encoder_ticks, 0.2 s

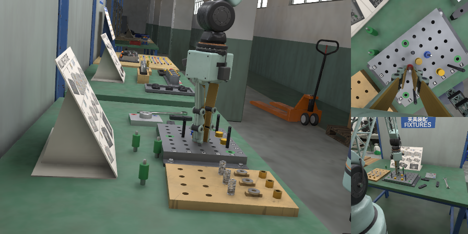R joints -13 43 113 0 24 57, 723 156 48, 0 0 -100, -71 -71 0, 19. Torso joints 161. Camera 944 1317 351, -12 -97 -22, -99 10 10
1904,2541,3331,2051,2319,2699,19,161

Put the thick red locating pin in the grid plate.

1904,2542,3331,2051,2318,2699,29,161
